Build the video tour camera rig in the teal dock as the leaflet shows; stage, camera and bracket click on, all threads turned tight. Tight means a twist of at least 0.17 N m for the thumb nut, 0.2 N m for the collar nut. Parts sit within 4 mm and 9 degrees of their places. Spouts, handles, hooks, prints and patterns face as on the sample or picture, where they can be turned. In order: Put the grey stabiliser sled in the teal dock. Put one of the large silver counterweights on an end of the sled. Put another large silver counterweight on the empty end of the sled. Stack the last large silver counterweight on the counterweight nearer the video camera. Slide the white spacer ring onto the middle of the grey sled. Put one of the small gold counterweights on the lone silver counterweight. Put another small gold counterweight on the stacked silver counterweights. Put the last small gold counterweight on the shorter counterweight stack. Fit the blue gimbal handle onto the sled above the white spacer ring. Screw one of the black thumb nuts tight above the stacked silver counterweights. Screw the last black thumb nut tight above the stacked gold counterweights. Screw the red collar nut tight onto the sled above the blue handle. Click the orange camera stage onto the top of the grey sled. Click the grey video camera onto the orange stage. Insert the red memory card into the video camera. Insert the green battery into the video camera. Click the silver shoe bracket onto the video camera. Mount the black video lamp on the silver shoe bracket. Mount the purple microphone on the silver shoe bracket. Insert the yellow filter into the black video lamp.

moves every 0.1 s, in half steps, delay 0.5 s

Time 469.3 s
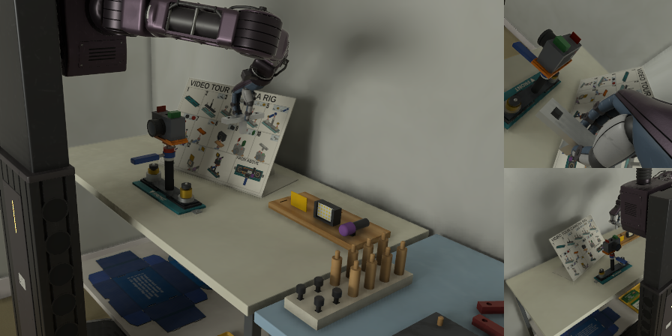C520 R490595612501600500435501576019t513524604i519555605m505555605r491536547l482536542e496534533

R439464515500460500500e513482546
R439464515500460500500e513478553
R439466515498460501500e512480558
R441466514498460501500e510482559
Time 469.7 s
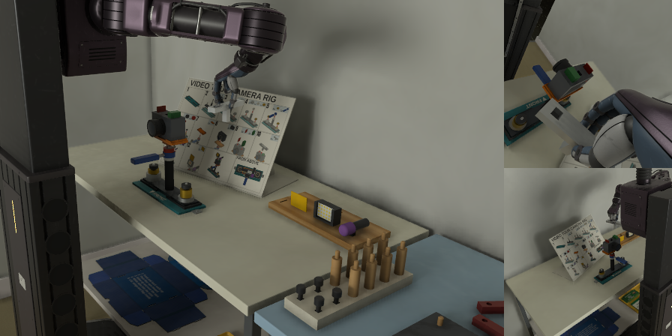C520 R478588615501600501417501555019t512524604i519555605m505555605r491536547l481536542e499532539

R441468514500460500500e507484561
R443472513500460500500
R445478514501460502500
R448482515501460502500e498486567
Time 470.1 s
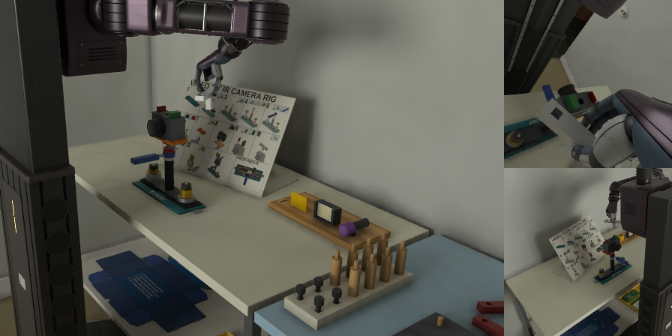C520 R467581618501600501405501530019t512524604i519555605m505555605r491536547l481536542e502529548

R450490514500460500500e494474571
R453496512500460500500e492476568
R455504511500460500500e489484567
R460512510500460500500e486488567
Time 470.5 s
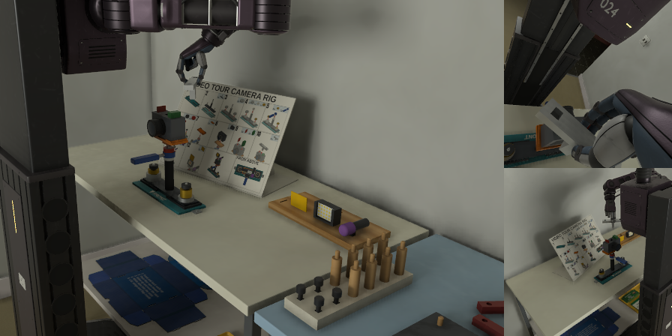C520 R456575621501600501400501503019t512524604i519555605m505555605r491536547l481536542e503526561

R466524509500460500500e482486567
R472536508500460500500e482494562
R480546505500464500500e480496556
R488550503500468500500e482506548
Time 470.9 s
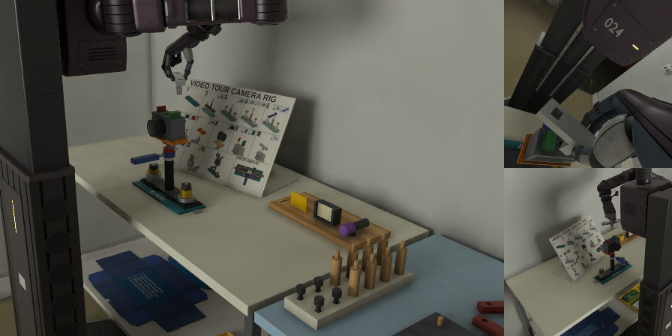C520 R447573623500600501403500475019t512524604i519555605m505555605r491536547l481536542e503522575

R494542501500478500500e490510530
R497522499500488500500
hold
R497498499
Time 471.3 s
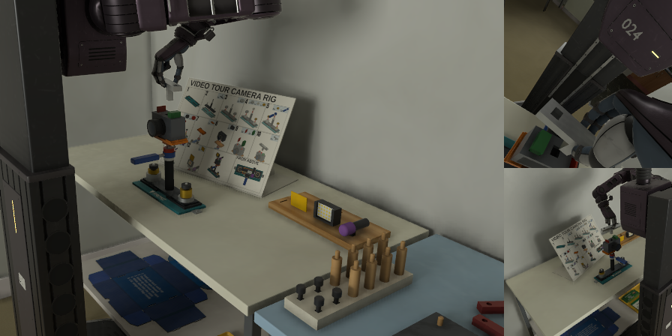C520 R441579625500600501414500450019t512524604i519555605m505555605r491536547l481536542e500520588

hold
hold
R498506501500498500500
R498512501500496500500e495496510
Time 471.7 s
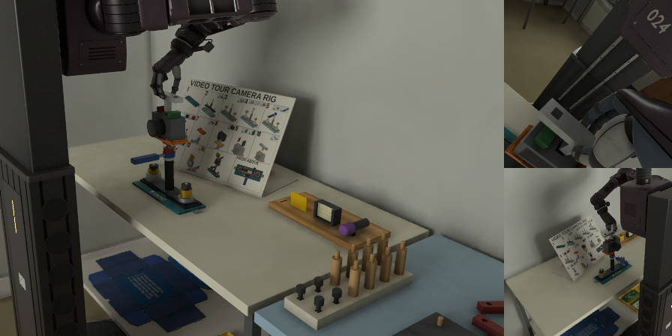C520 R440586625499600501421500439019t512524604i519555605m505555605r491536547l481536542e497521595

R497514499498496501500e495492510
R497514499e495492510
R497514499e497500507
R498514501
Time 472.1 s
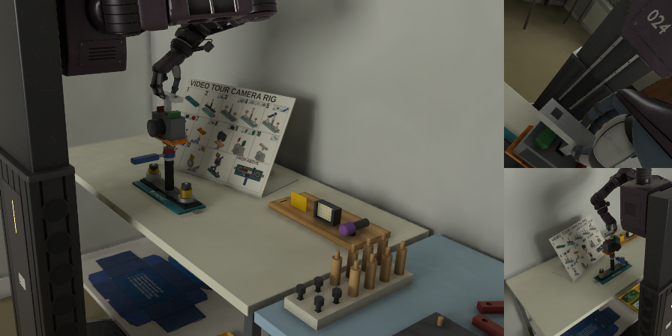C520 R440586625499600501421500439019t512524604i519555605m505555605r491536547l481536542e497521595

R498510501
hold
hold
hold
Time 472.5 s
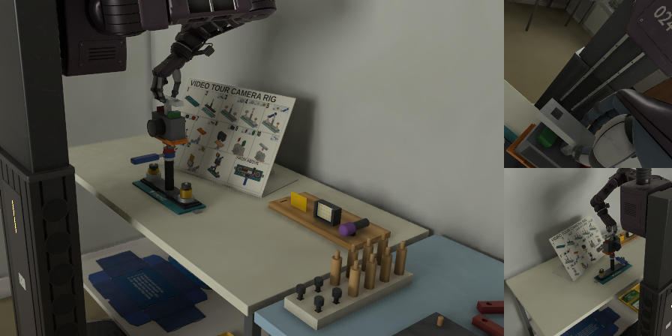C520 R440589625499600500422499437019t512524604i519555605m505555605r491536547l481536542e497521596

hold
R497502499
hold
hold
R498502501
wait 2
Rt502527490i499486496m500486494
R498504501t504536482i498481493m500481491
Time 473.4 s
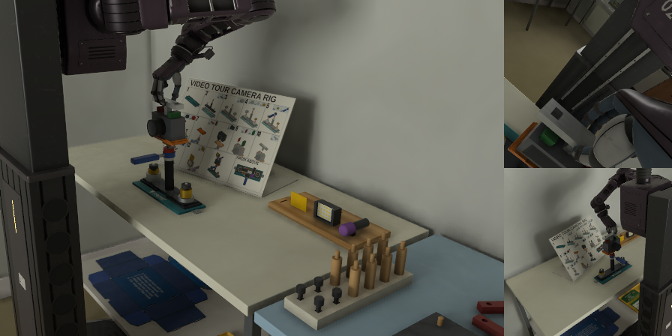C520 R440590625499600500422499437019t512524604i519555605m505555605r491536547l481536542e496521597

Rt504537481m500481490
Rt504538480i497480492m498480490
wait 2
R497506499500502500500
R497510499500506500500
R498516501
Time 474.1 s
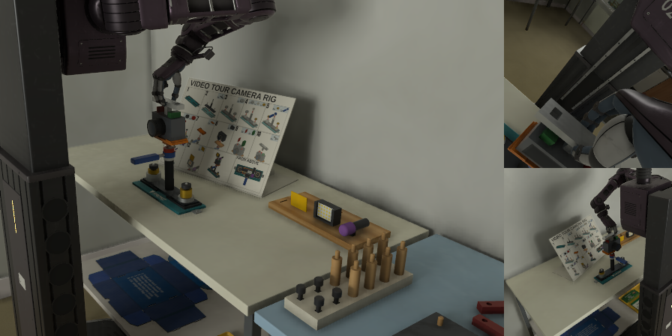C520 R440591625499600500422499437018t513524604i520554605m510554605r491536547l481536542e496522597

R498522501t506539479m496480490
Ri499480492m496481491
hold
R498518504
hold
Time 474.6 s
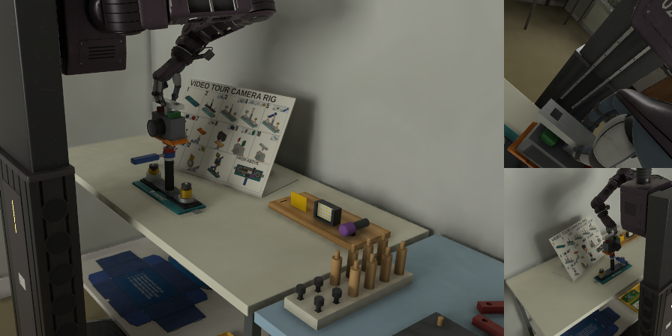C520 R440591625499600500421499439018t512524604i518554605m508554605r491536547l481536542e497522596

hold
R496502505
R498492504
R498492504
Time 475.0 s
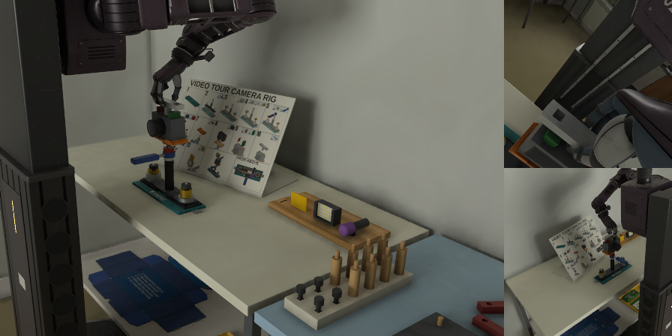C520 R440592624499600500421499439018t509523604i516553605m501553604r491536547l481536542e497522596

hold
R495496503
hold
R495496503502502499500
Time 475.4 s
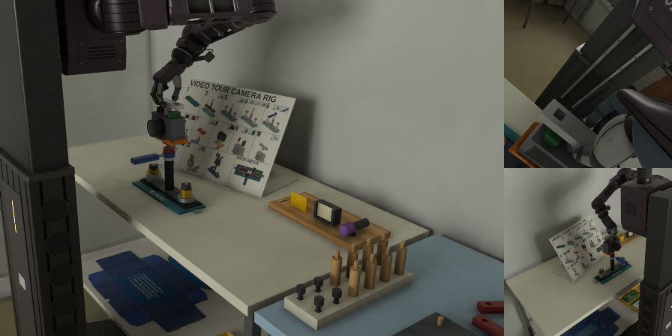C520 R440592624499600500421499439018t510523604i515553605m500553604r491536547l481536542e497523596

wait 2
Rt503521493i502489496m503489495
Rt501500500i500499500m500499500
Rt500498500i499502500m499502500
Rt500496500i498504500m498504500
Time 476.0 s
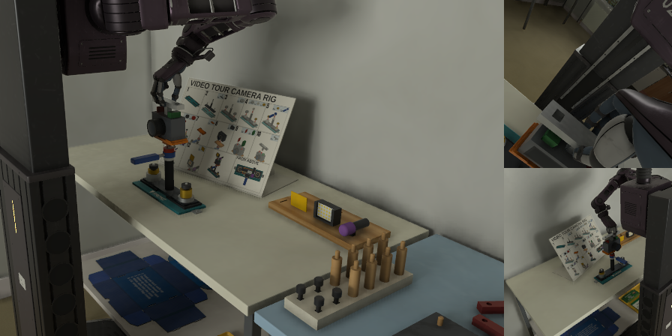C520 R440591625499600500421499439018t510523604i515553605m500554605r491536547l481536542e497522596

Rt500492500i500509500m500509500r500500501l500500501
Rt501493500i502509500m503509500r501497503l501498503
Rt502497500i503505500m504504500r500499504l501497504
Ri503501500r500499506l500499503
R498492501i503499500m503499500r500500505l500500502
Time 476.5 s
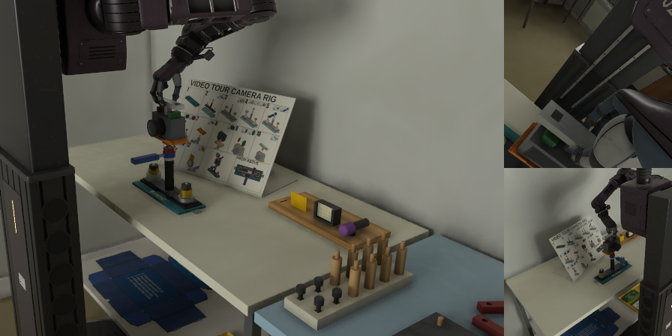C520 R440591625499600501421500439023t510521604i515555605m499556605r491536547l481536542e497522596

R498478501t501501500l500500501
R504464500500506500500m502500500r500499502l500500501e502472487
R517454497500516500500l500500501
R532458495500526500500r500500501l500500501
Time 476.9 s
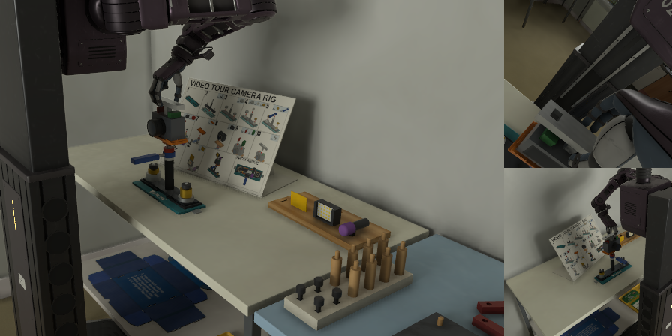C520 R440591625499600501420500439037t511515604i517564605m502564605r492534550l482533546e497522596

R545474494500534500500r500500501l500500501
R551490492498538501500t500499500i500501500m500501500l500500501
R553498491497540499500l500500501
R551500492499540498500l501499502e512496434
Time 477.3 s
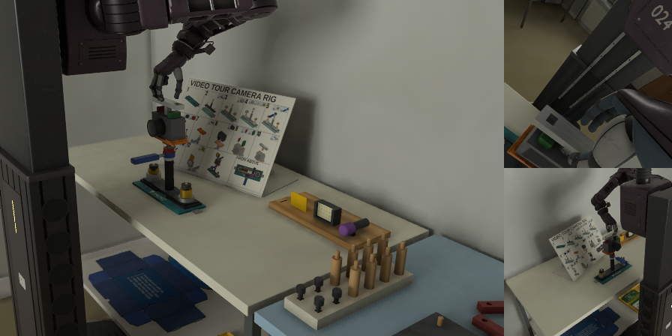C520 R441586625499600501419500441035t512516604i520563605m505563605r492534554l482533547e497519595

R550500493499540498500e508496439
R550500493500540500500e507500438
R551500492500540500500e505504439
R554500493500540500500t500499500i500501500m500501500e502500438
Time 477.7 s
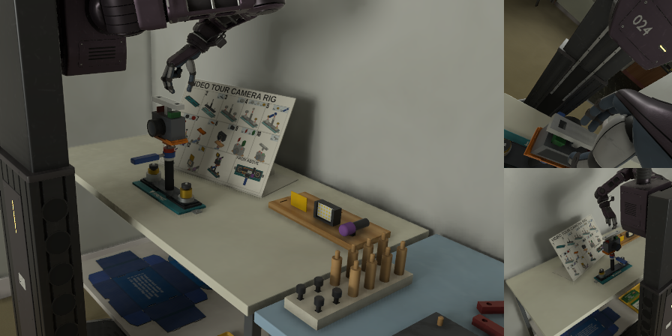C520 R450581623499600501408499462036t512515604i520563605m505563605r492534555l481533548e501516583

R553500491499540498500
R551500492499540498500
R551500492499542498500
R552500494500540500500t500499500i500501500
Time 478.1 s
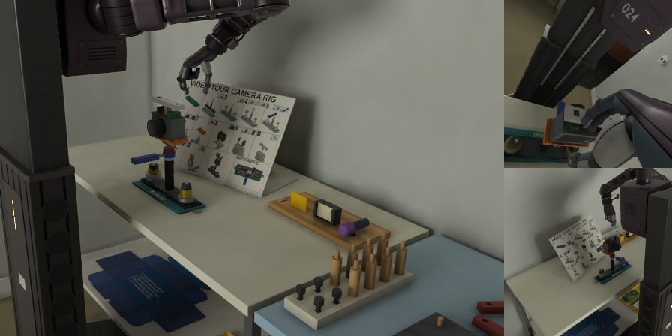C520 R461581622499600501401499488037t512515604i520564605m505564605r492534556l482532550e503516570

R552500494500540500500
R551502492499540498500m500501500
R551502492499540498500
R551504492501540497500t501499500i500501500e492500463
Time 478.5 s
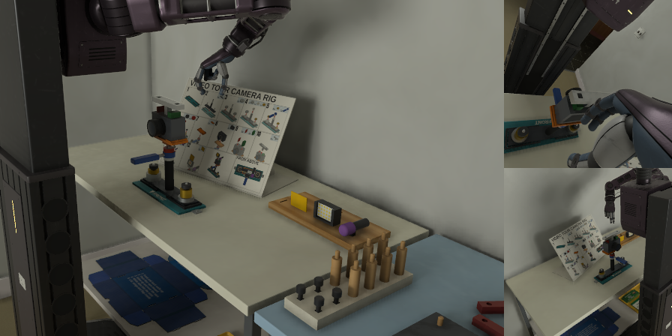C520 R472581620500600500401499516038t512514604i520564605m505565605r492534556l482532550e503516559

R551506492502540499500e492500467
R548510494500538500500
R540516497500532500500
R528516497499522498500
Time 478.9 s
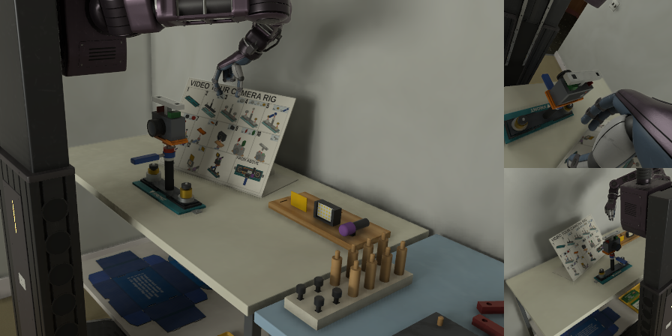C520 R482582618500600500410500543039t512514604i520565605m505565605r492534556l482532550e501518549

hold
hold
R496500500500500500500
hold
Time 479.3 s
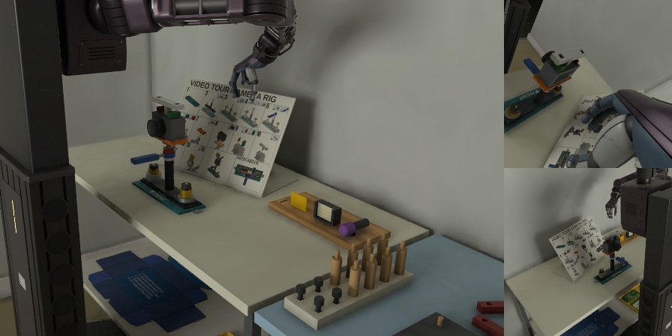C520 R493583617500600500424499565041t513513604i520566605m505566605r492534556l482532550e500518543

R498500501 B500500499
B501504490
B504510474
B507517456
B509521444
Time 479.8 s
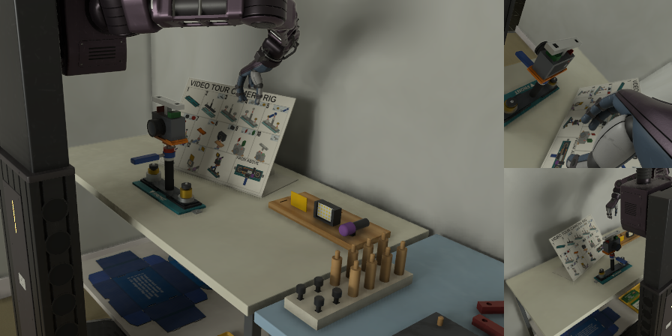C520 R495585616500600500429500570041t513513604i520566605m505566605r492534556l482532550e500519542

B510523438
B510522441
B509520448
B506514463
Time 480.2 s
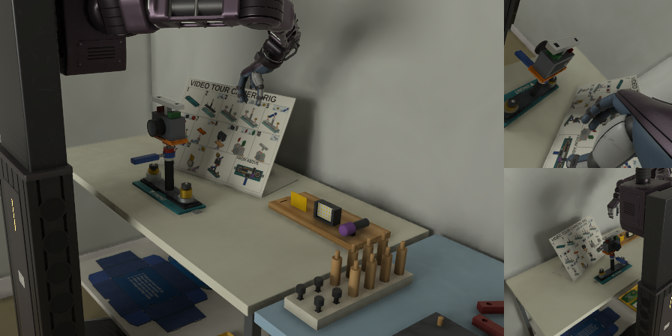C520 R496585613500600500432500574041t513513604i520566605m505566605r492534556l482532550e498519540

B503507481
hold
hold
hold
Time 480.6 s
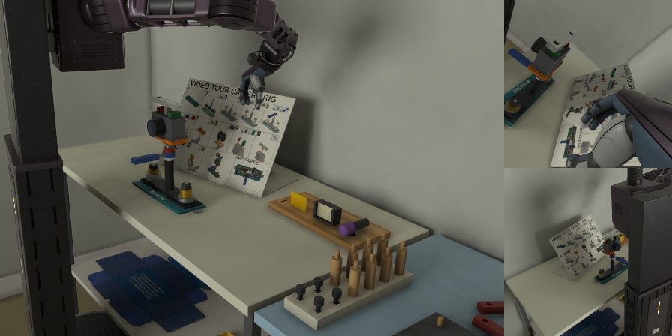C520 R497585604500600500447500585041t513513604i520566605m505566605r492534556l482532550e485519531

hold
R507490500500508500500
R519486493500516500500
R533506485500528500500
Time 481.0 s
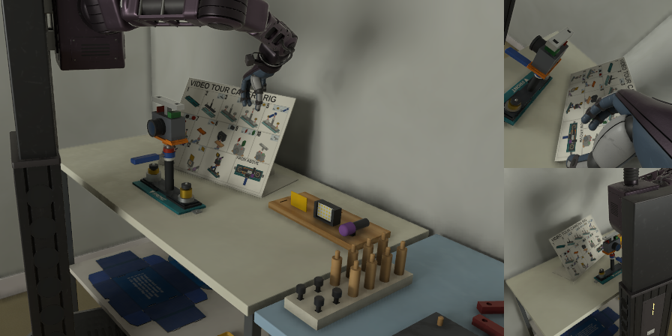C520 R497585601500600500451500587041t513513604i520566605m505566605r492534556l482532550e480520528

R541532480500536500500
R549548477500542500500
R550552479499542498500
R549552480499542498500
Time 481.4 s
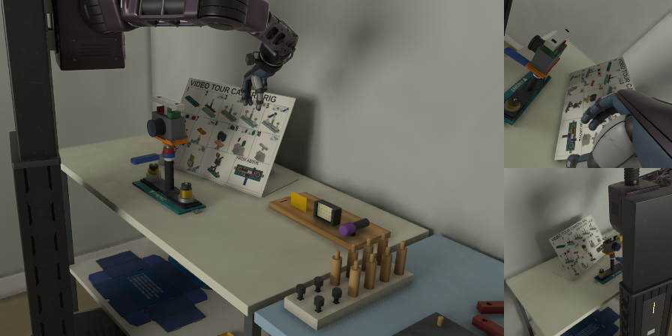C520 R498584601500600500454500589041t513513604i520566605m505566605r492534556l482532550e480519528

R549552480499542498500
R548552478500542500500
R549552477500540500500
R550552479499540498500
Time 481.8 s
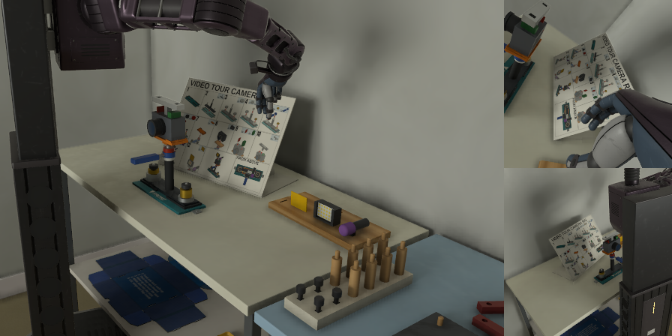C520 R507590597499600501477499597041t513513604i520566605m505566605r492534556l482532550e479522526

R550552479499542498500
R549552480499542498500
R549552480499542498500
R549552480499542498500
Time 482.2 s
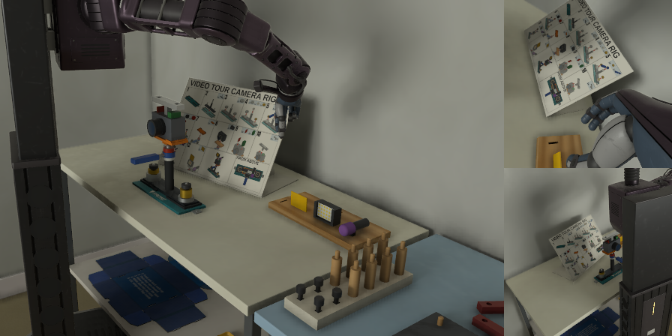C520 R517601592499600500505500600041t513513604i520566605m505566605r492534556l482532550e479526526

R548552478499542498500
R548552478499540498500
R549554480499540498500
R550558479499542498500
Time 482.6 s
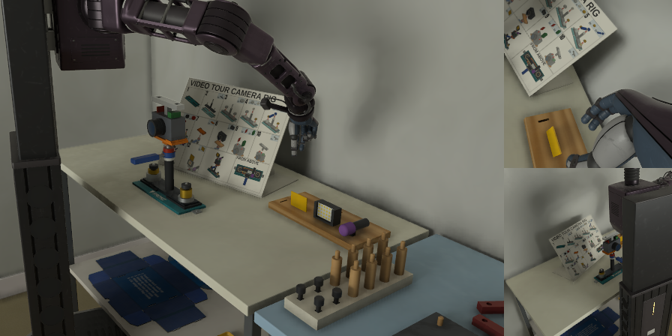C520 R527612588499600500533500595041t513513604i520566605m505566605r492534556l482532550e480530528

R549560480499542498500
R541556482500534500500
R529550487500526500500
R515530493
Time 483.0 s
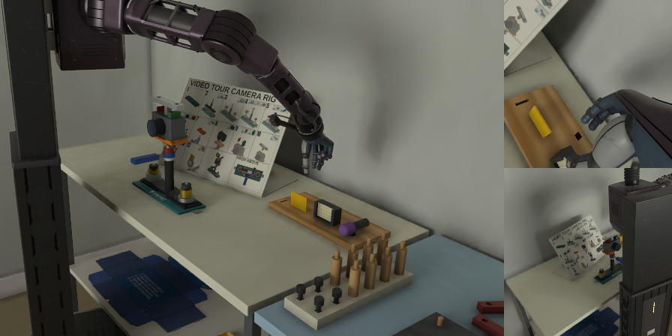C520 R537622583499600500558501582041t513513604i520566605m505566605r492534556l482532550e483536533

R503512498499506498500
R498500501
hold
hold
